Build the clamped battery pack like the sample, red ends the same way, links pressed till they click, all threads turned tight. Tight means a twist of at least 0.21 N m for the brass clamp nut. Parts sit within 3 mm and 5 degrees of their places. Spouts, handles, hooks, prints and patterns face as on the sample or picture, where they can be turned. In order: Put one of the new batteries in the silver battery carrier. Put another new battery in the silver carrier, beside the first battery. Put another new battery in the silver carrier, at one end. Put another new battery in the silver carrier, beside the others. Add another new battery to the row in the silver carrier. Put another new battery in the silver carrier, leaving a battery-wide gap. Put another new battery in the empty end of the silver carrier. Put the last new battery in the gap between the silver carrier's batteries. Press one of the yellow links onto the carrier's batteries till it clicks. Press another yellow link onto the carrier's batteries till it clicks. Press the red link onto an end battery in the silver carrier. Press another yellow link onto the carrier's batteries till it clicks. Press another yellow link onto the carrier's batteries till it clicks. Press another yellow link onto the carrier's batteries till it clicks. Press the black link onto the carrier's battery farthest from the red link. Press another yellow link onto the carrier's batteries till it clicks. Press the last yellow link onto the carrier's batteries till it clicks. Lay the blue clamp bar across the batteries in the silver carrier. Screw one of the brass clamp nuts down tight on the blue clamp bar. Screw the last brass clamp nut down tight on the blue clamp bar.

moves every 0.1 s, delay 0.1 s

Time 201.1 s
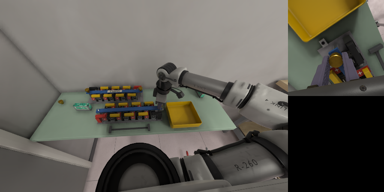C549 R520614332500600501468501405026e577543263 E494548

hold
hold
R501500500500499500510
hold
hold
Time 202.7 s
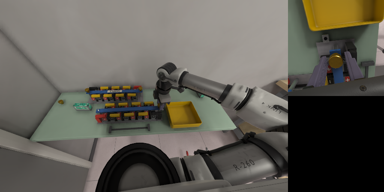C549 R520614332500600500526500403036e579549264 E494548

R500501500500443501500
R500500501500443501500
R500500500500443500500
R500500499500443500500
R500500500500443500500
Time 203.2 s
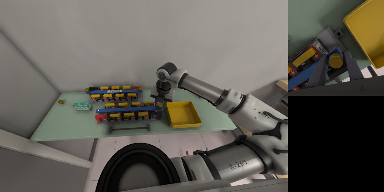C549 R520614332500600500597500475036e581559266 E494548

R500500500500443500500e501518505
R499500500500442500500
R499500500500442501500
R500500500500443501500
R500500500500443500500e500499500
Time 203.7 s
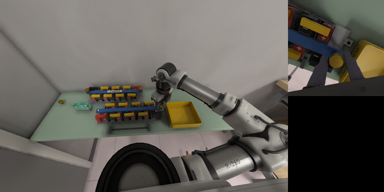C549 R520614332500600500568500573036e582568268 E494548

R500501500500443500500e499494500
R500500500499443500500
R500500500499443500500
R500500500500443501500e500495498
R500500500500443501500
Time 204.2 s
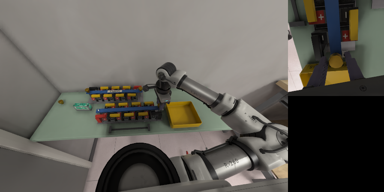C549 R520614332500600500470500595036e582569269 E494548

R501500500500443500500
R500500501500444500500e500505502
R500500500500448501500e500492497
R500500499500455500500
R500500499500468500500
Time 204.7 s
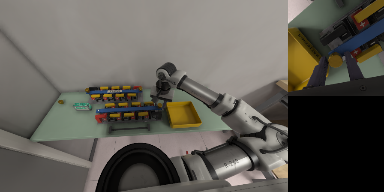C549 R520614332500600500403500524036e582568268 E494548

R500500501500480500464
R500500501500490500500
R500500500
hold
hold
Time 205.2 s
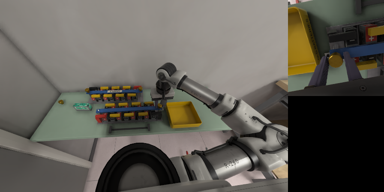C549 R520614332500600501401500489027e582569268 E494548

hold
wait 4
R500500500500509500500
R500500500500520500500
R500500500500535500500
R500500500500547500500
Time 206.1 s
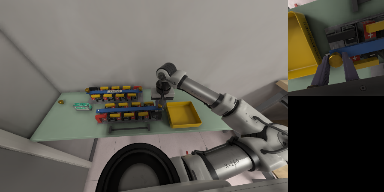C549 R520614332500600500400500504026e582568268 E494548

R500500500500554500500
R500500500500556500500e498481496
R500500500500557499500
R500500500500557499500
R500500500500557499500
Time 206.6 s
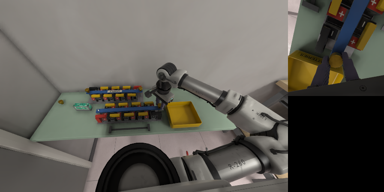C549 R520614333500600500446500584026e581560266 E494548

R500500500500557499500
R500500500500557500500
R500500500500557500500
R500500500500558499500
R500500500500558499500e495485499
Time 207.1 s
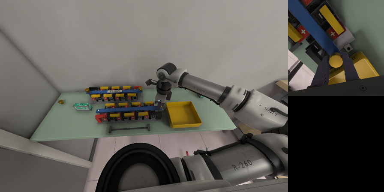C549 R520614332500600501547500588026e579551264 E494548

R500500500500557499500e499498501
R500500501500557500500
R500500501500557499500e500500502
R501500501500557499500e500500501
R501500501500557499500e500499500
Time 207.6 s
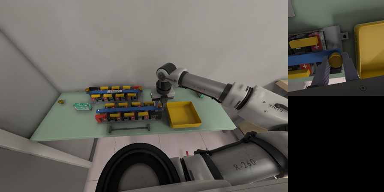C549 R520614332500600500600500502026e578547264 E494548

R501500501500557499500e500501501
R501500501500558499500
R501500501500558499500e500500501
R501500500500557499500e500501501
R501500500499556499500e498495501
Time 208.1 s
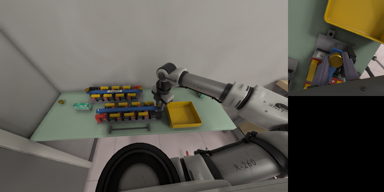C549 R520614332500600501551501414026e578547264 E494548

R501500500499552499500e500500502
R501500500499545499500
R501500500499532499500e499496501
R501500500499520499500
R501500500499510500500
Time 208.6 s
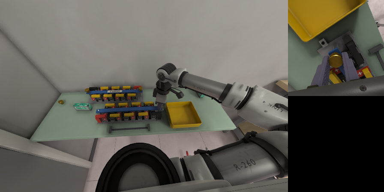C549 R519614332500600501468501405026e578546264 E494548

hold
hold
R501500500500500500510
hold
hold
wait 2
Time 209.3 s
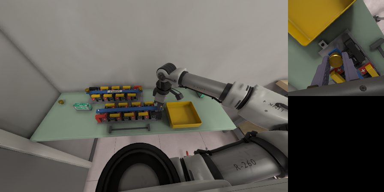C549 R520614332500600501459501409028e578546264 E494548

hold
R500500500499498500500
R500500500499491500500
R500501500500482500500
R500500500500467500500
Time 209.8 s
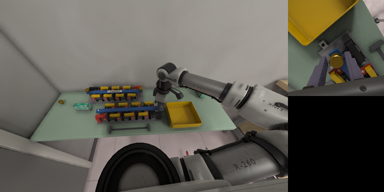C549 R520614332500600500464500407036e578546264 E494548

R500500499500454500500
R500500500500447500500
R500500500500445500500e505520503
R499500500500444501500
R500501500500444501500
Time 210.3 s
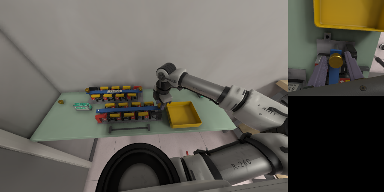C549 R520614332500600500544500410036e580554265 E494548

R500500500500444500500
R500500500500444500500
R500500501500443501500e502519504
R500500500500443501500
R499500500500444500500
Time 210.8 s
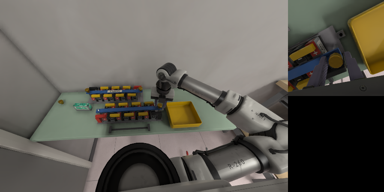C549 R520614332500600500600500493036e581563267 E494548

R499500500500444500500
R500500500500444500500
R500500500500444501500
R500500500500444501500e499497500
R500500500500444500500
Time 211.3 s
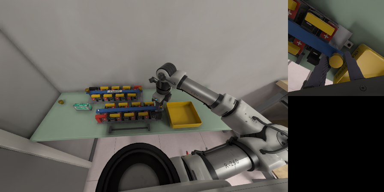C549 R520614332500600500557500582036e582570268 E494548

R501500500500444500500
R500501500500444501500e499498500
R500500500500444500500e500492498
R500499499500445500500
R500500500500449500500
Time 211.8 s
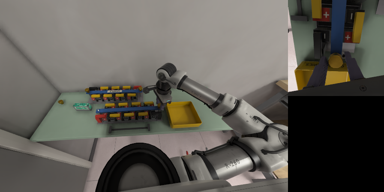C549 R520614332500600500458500591036e582568268 E494548

R500501501500456500500
R500500500499469500500
R500500500499481500464e500495500
R500500500500491500500
hold
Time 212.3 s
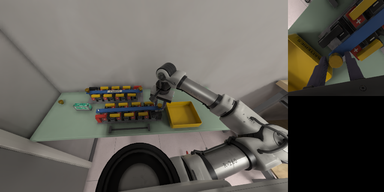C549 R520614332500600500410500543036e582570269 E494548

R500500500
hold
hold
hold
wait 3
R500500500500508500500
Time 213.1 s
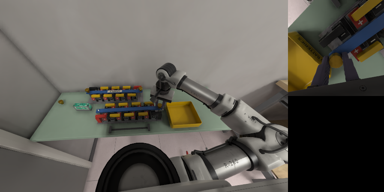C549 R520614332500600500409500541026e582569268 E494548

R500500500500519500500
R500500500500534500500
R500500500500546500500
R500500500500553500500e499484496
R500500500500555499500
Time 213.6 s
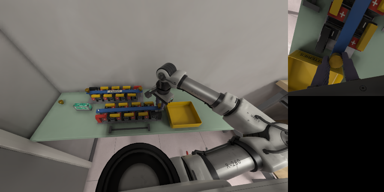C549 R520614332500600500444500583026e582566268 E494548

R500500500500556499500
R500500500500557499500
R500500500500557499500
R501500500500556499500
R501500500500556499500
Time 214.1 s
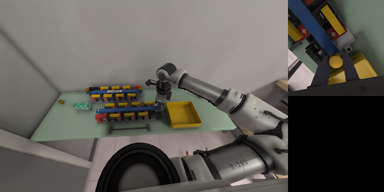C549 R520614332500600500544500590026e581557266 E494548

R501500500500556499500
R501500500500556499500
R501500500500557499500
R501500500499557499500e497490500
R501500500499555499500e499498502
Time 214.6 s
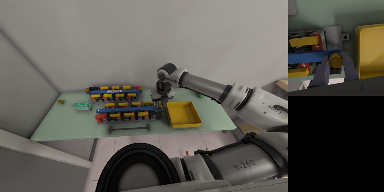C549 R520614332499600501600501507026e578548264 E494548

R501500500500550499500
R501500500500544499500e499499501
R501500500500534499500e502509502
R501500500499526499500
R501500500499523499500
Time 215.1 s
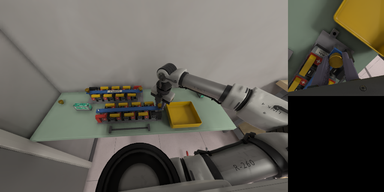C549 R520614332499600501575501434026e579548264 E494548

R501500500500522499500
R501500500500522499500
R501500500499522499500e501503502
R501500500499522499500e503512504
R501500500500522499500
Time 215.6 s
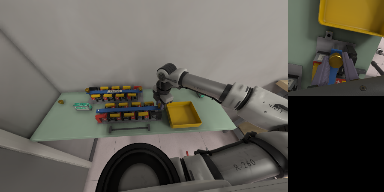C549 R520614332499600500542501409026e578547264 E494548

R501500500500522499500
R501500500499521499500
R501500500499519500500
R501500500500516500500
hold
